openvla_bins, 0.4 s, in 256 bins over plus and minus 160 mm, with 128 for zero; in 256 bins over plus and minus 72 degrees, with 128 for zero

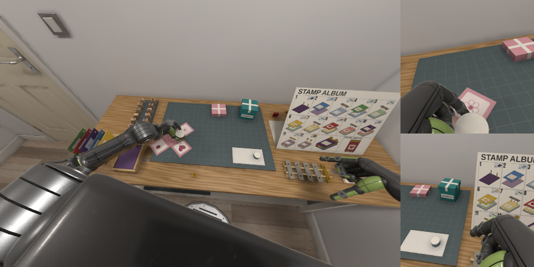R 385 127 398, -55 36 75, 25 -79 56, 72, tips 15 -12 123, 16 105 124, 6 44 75, -10 40 66, -21 39 59. L -103 4 672, 48 49 73, 7 81 -59, 27, tips 15 -18 124, 16 -74 125, 6 -45 63, -10 -43 56, -22 -42 51. Base. Head 19 55. Camera 614, 0 -57 -82

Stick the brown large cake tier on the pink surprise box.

128 128 128 128 128 128 190 128 128 128 128 128 128 128 128 128 128 128 128 128 128 128 93 124 141 130 127 128 31 128 128 128 128 128 128 128 128 128 128 128 128 128 128 128 128 128 128 128 128
